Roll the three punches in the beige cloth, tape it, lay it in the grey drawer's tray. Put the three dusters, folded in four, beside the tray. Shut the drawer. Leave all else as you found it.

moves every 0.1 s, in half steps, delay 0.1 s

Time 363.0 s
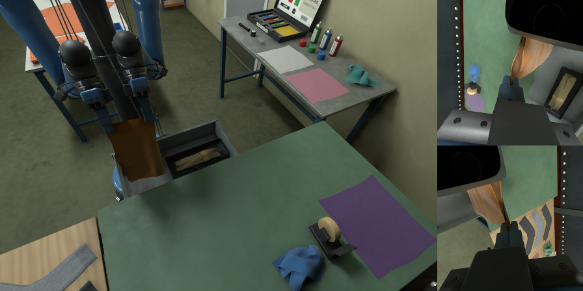C551 R419631369529581449531442425005e360639437 L446631382521581445464559572003e433640471

B499496500
hold
hold
hold
hold
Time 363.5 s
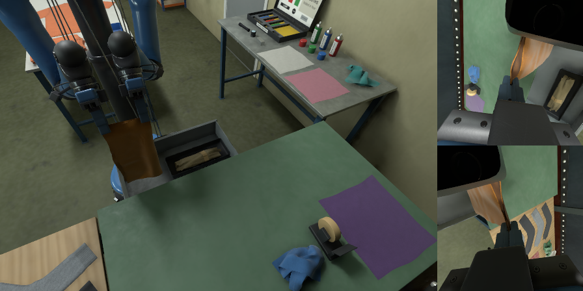C551 R417631369528581449531442425005e357639436 L444631382521581445464559572003e431640471

hold
hold
hold
hold
hold
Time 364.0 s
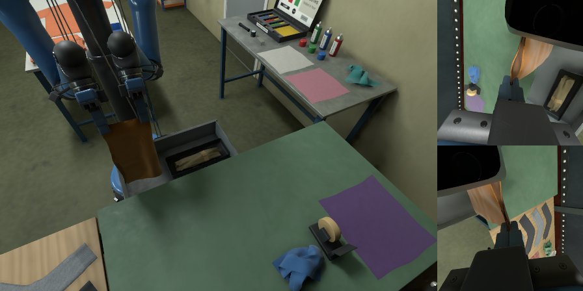C551 R416631369528581449531442425005e357639436 L444631382521581445464559572003e431640471

hold
hold
hold
hold
hold
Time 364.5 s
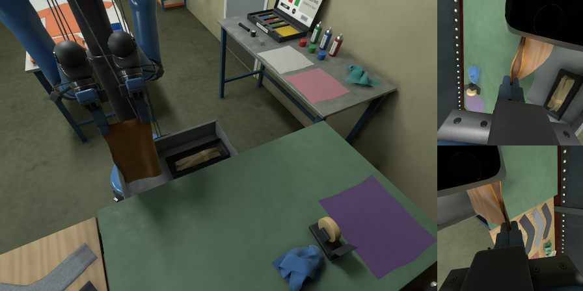C551 R417631369528581449531442425005e357639436 L444631382521581445464559572003e431640471

hold
R497508508 L497508508
R492516516502500501500 L492516516502500501500
R487526525 L487526525
R485534533502500501500 L485534533502500501500
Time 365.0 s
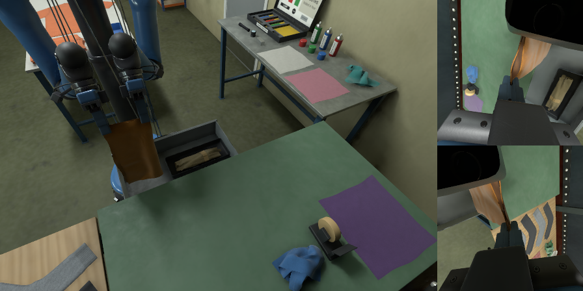C551 R416633371528581449531442425005e356640438 L443633384521581445463558573003e430640473

R484536537502500501500 L484538537504500501500
R484536537504500501500 L484536537503500503500
R484538535 L486536535
R484538535504500501500 L487538534504500501500
R484536535 L485538533504500501500
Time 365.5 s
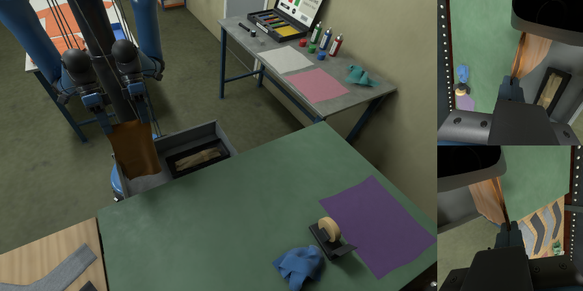C551 R411644381527583451532444423005e347644447 L439644393520583447462556574003e430644486

R484536535503498503500 L482538534
R484538535 L484538535503500503500
R484538535502500501490 L484536535
R485540531504500501500 L485538531504502501500
R486542529506500502500 L488542530506502502500
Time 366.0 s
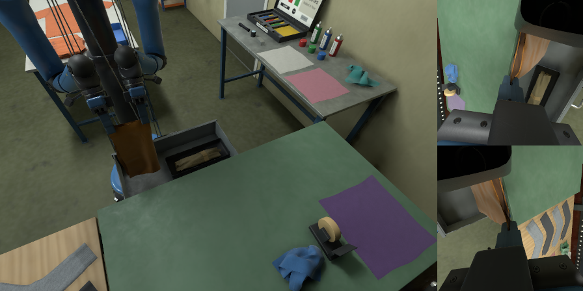C551 R407654390526584453533447422003e336646456 L435654403518584450462553575003e430646499

R487546525506500502500 L489546526505500504500
R488548523507500504500 L488548523507500504500
R490548522507500504500 L489548521508500503500
R490548522508500503500 L491548520508500503500
R492548516508498503500 L492550516507500504500
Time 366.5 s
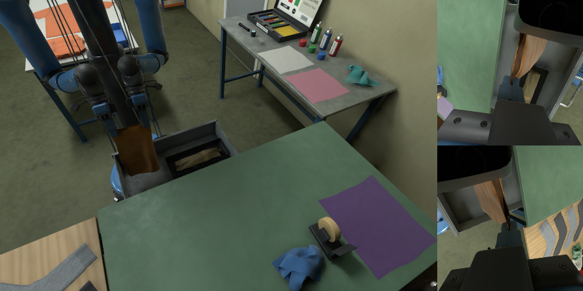C551 R404667397524588458534452419003e328646461 L432667409516588455461548579003e431646509

R496548507508498503500 L495548509507502504500
R503546492508500503500 L504546495508502503500
R510544482508500503500 L511542480506500502500
R514538471505500504500 L514538471506500502500
R516534463503500503500 L516534465
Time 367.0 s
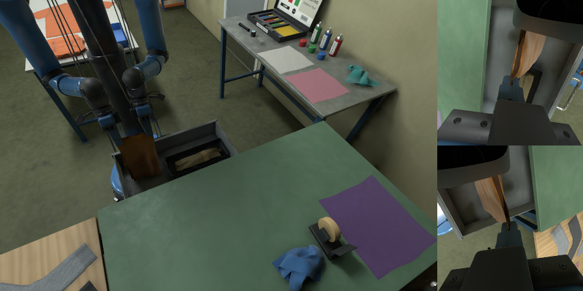C551 R404680396522591465536459416003e328646462 L432680408513591460460542582003e431646510

R516534463 L516534463503500503500
R515534467502500501500 L516534465
R515534467504500501500 L515534467502500501500
R515532467 L515532469502500501500
R513526475502500501500 L513526473502500501500
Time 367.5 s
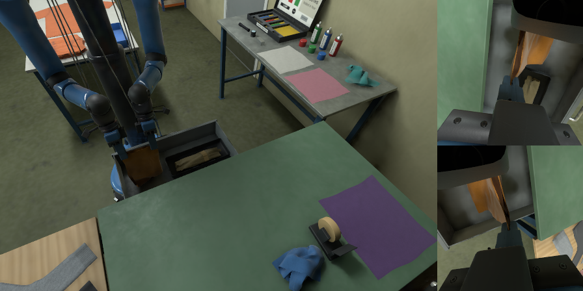C551 R409689386520592467537462415003e335646456 L436689399512592463459539583003e430646501

R508520482 L508520482502500501500
R505510491 L505510491
L503502499
R499498502
hold
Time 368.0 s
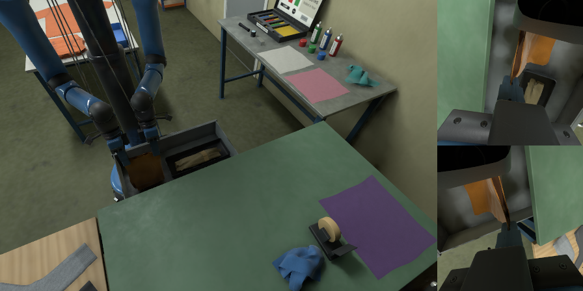C551 R411693382520592468537462415003e338645453 L438693395511593464459538583003e430645496

hold
hold
hold
hold
hold
hold
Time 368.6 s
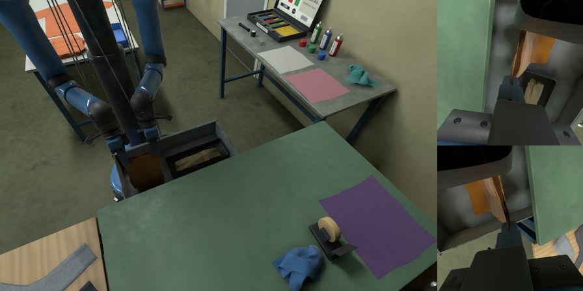C551 R410693382520592468537462415003e338645453 L438693395511593464459538583003e430645496

hold
hold
hold
R502504494502500501500 L501506496
R504512489 L503512491502500501500
R508518484 L508518484
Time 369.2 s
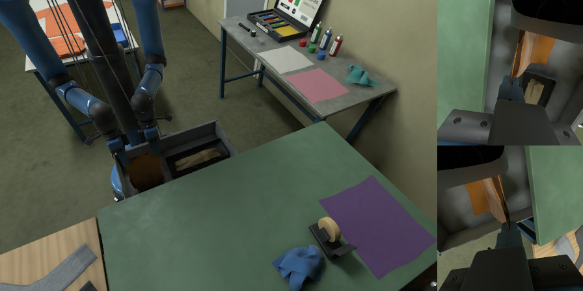C551 R411694382520593468537463415003e339645453 L438694395511593464459537583003e430645496

R509524480502500501500 L510522478502500501500
R509526478 L509526478
R510526478502500501500 L510526478502500501500
R509524478 L511526479
R511524479502500501500 L511524479502500501500
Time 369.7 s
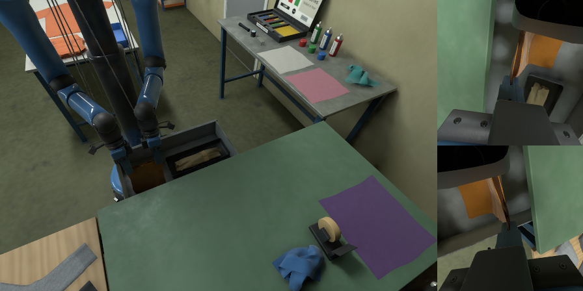C551 R413701376519593470537465414003e343645449 L441701389511593466459535584003e431645489

R509526480 L509524480
R509526478502500501500 L509524478502500501500
R510526478504498501500 L510526478
R509524478 L509524478502500501500
R510524478502500501500 L511526480
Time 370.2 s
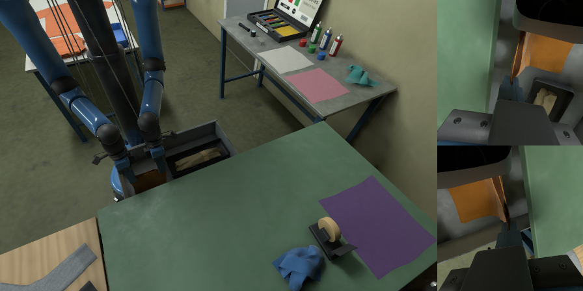C551 R416708370519594472538467414003e348643443 L444708383510594468459534585003e432643482

R508526482 L511526480502500501500
R504526495 L502526494
R497530509 L495528509
R492530516 L492530516
R492528518 L492530518
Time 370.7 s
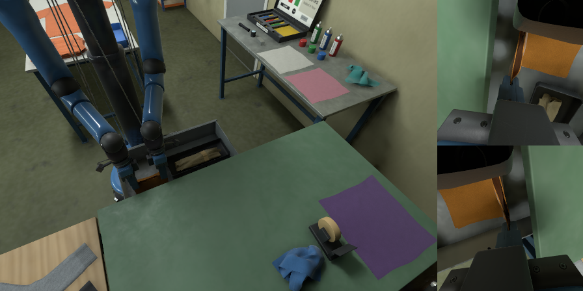C551 R417716368518594473538468413003e351642439 L445716381510595469459532585003e432642476

R489528520 L491530520
R489528520 L491528520498500499500
R489524521498500499500 L489524521496500499500
R488522523496500499500 L487520525496500499500
R489520528494500498500 L487520527496500499500
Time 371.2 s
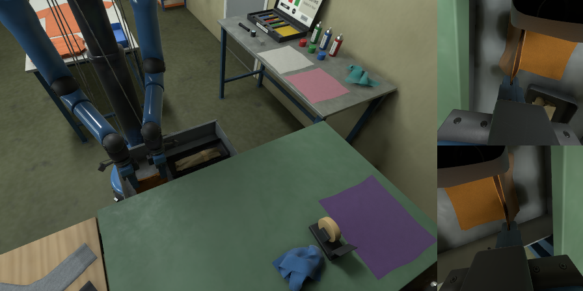C551 R414723373519594472538466414003e349643442 L442723386510594467459534585003e432643481

R489520528 L489520526496500499500
R487520525496500499500 L489522526496500499500
R488522523496500499500 L488522523496500499500
R490526524 L489524521
R491526520499500497500 L491526520498500499500
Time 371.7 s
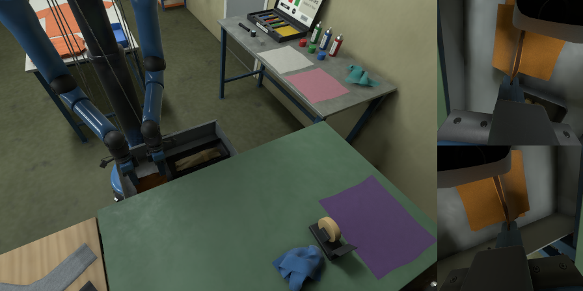C551 R411730381520593468537463415003e344644448 L439729393511593464459538583003e431644488

R489526520497500497500 L491528522496500499500
R489528521 L491526522
R491526522498500499500 L489526521498500499500
R491526522498500499500 L489528521499500497500
R489526520496500499500 L491528520497500497500
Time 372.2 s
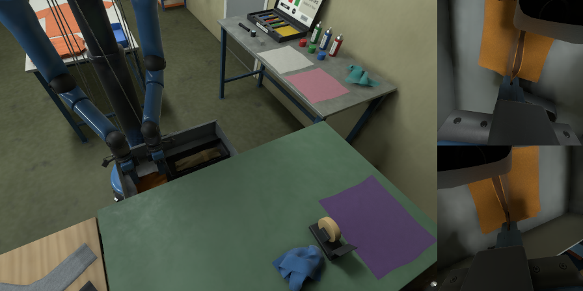C551 R408737386521592466537460416003e342645450 L436737399512592462460540582003e430645491

R489528520 L492526518
R492522516498500499500 L492520516498500499500
R496514511 L494514511
R498506506 L498508506
hold
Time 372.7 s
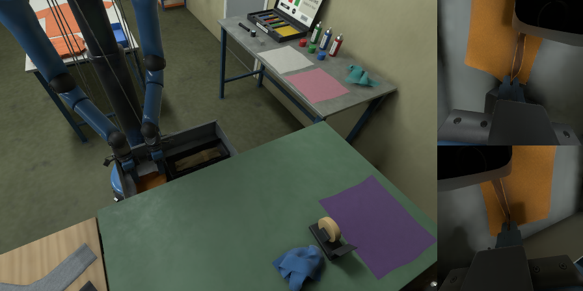C551 R407743390522591464536458417003e341645452 L434743403514591460460542582003e430645493

hold
R500500500
hold
R499502502 L499502502
R499504502 L499504504
R499506504498502499500 L497506503497500501500
R498508506 L496506505
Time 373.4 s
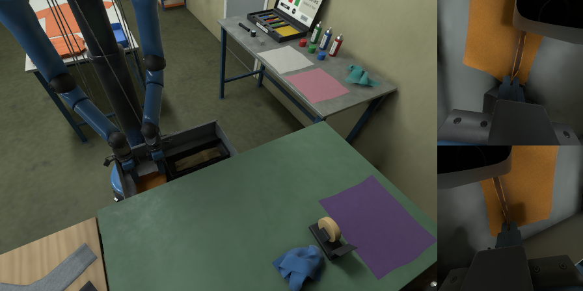C551 R406743391522591464537459417003e341645452 L434743404514591460460542582003e430645493

R496508505 L498506506
R497506503500500500513 L499506504500500500513
hold
hold
hold
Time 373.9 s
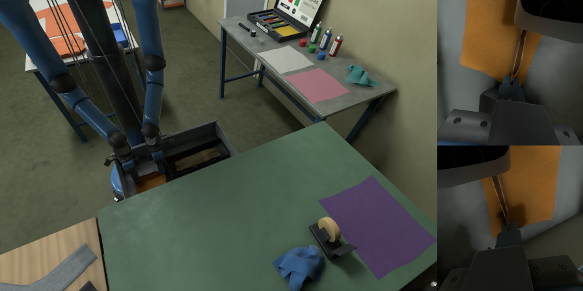C551 R406745392522590463536458417003e341645452 L434745405513590459460542581003e430645493

hold
hold
hold
hold
hold
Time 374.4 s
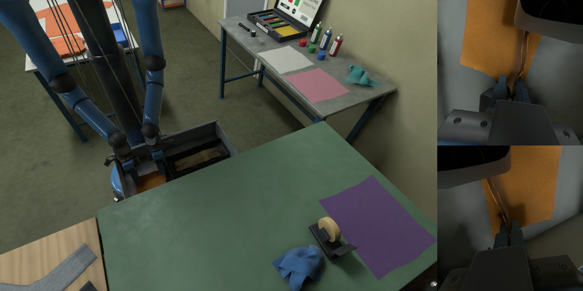C551 R406745392522590463536458417015e341645452 L434745404513590459460542581016e430645493

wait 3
L499500502
R497498508502500501500 L497498508504500501500
R493498515506500502500 L493498515508502503500
R489496520511500506500 L490496522509502505500
R488492523513498506500 L487492525513500506500
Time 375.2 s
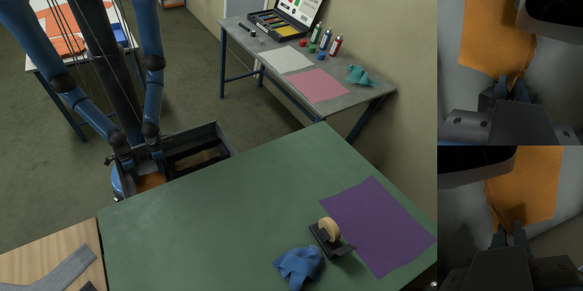C551 R405745393521591465536460416016e340645453 L433745406512592462460540583016e430645494

R490484524513498504500 L491484522513500506500
R491478520513500504500 L492478516511502506500
R495474509509500505500 L496474511509500503500
R497472503505500504500 L501470504506500502500
R498470499504500501500 L502470501504500501500
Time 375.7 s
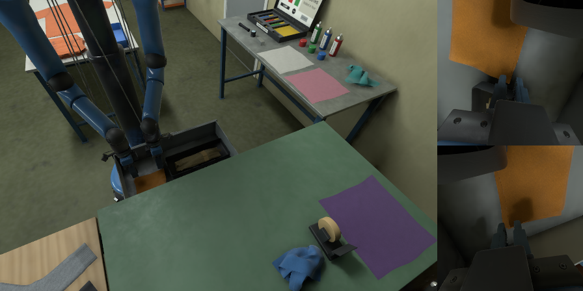C551 R403740398517595476538471412016e337646455 L431740411507596471459529586016e430646498

R496470499504500501500 L502472501504500501500
R498476499 L502476501
R498484499 L501484503502500501500
R500492500 L501492503
hold
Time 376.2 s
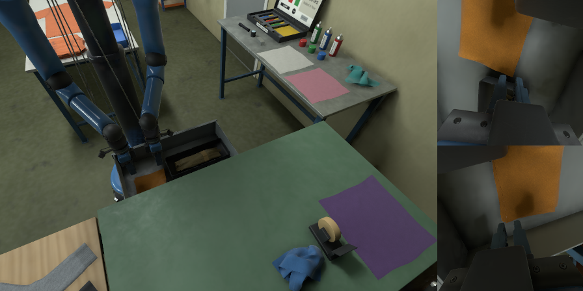C551 R402733398516596478539473412016e335646456 L431733412506596474458526587016e430646501

hold
hold
R499494497 L506482496500494500500
R497490495 L511464493499488502497
R497484495499500502500 L517446493499480502500
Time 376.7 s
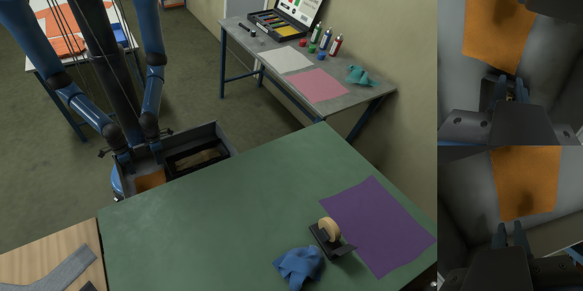C551 R402732398516596478539473412016e335646456 L432730411507596474456526586016e430646501

R497480495 L524432491497474501500
R498478493 L527426490497472501500
R496478492499500502500 L524434491499470502500
R497476491 L520454492498468506500
R499478491499500502497 L515472492496466507497
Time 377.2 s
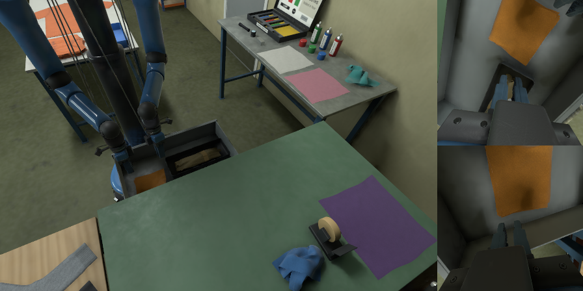C551 R401727396514596477539474412016e334646457 L438713409511596475435526571013e430646503

R498478493499500502497 L511480493493466508500
R498478493497500501500 L511480493493466508500
R496478492 L511480493494466511500
R497478491499500502500 L511480493494466511500
R496478492 L511480493493466508500
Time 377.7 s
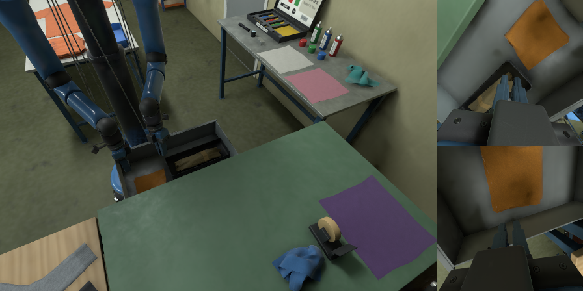C551 R400721394513596476539473412013e333646458 L442707407511596473413522545010e430646502

R499476491497498501500 L511482493493466508503
R498478493 L511482493495466509500
R498478493499500502500 L511480493494464511500
R496478492 L511480493492464510500
R497478491497500501503 L511480493493466508495
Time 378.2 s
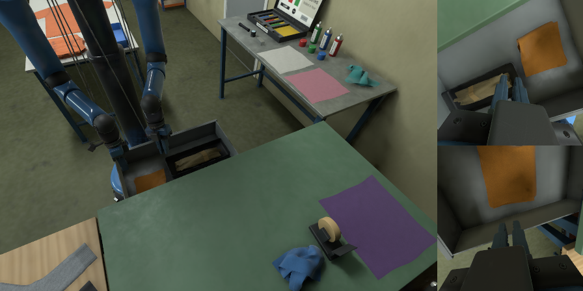C551 R400715392512596476540473413013e333646458 L444702405512595471402516512013e430646501

R497480489 L511480493495466509500
R498480487498500499497 L513480494494466511500
R498480487 L513480494494466511500
R498480487498500499500 L511480493493466508500
R500480487 L511480493493466508500
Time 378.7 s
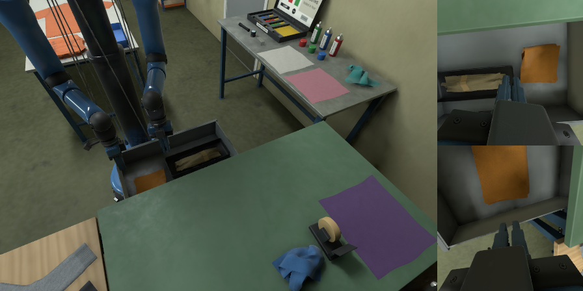C551 R399709388512596474540472413009e333646457 L448696403513594470402506479006e431646500

R497480489498500499500 L511482493495466509500
R498480487 L510484495494466511500
R498480487498500499500 L508488494492466510500
R498480487 L506490494492466510504
R498480487498500499503 L506490494492466512504
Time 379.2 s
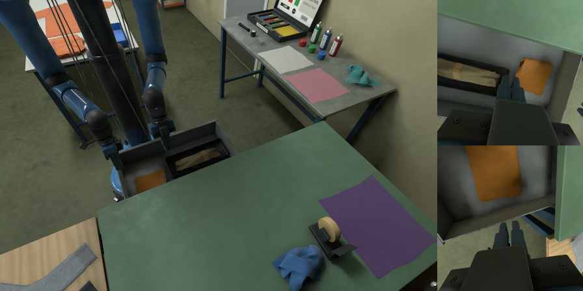C551 R399704385513595473540470414009e334646457 L450692401514594468414495448006e431646499

R498480487498500499503 L506492494494468513504
R498480487498500499503 L504492493494468513503
R498480487498500499496 L504492493492466512496
R498480487498500499500 L506492496492466512500
R498480487498500499500 L506492496492466512500
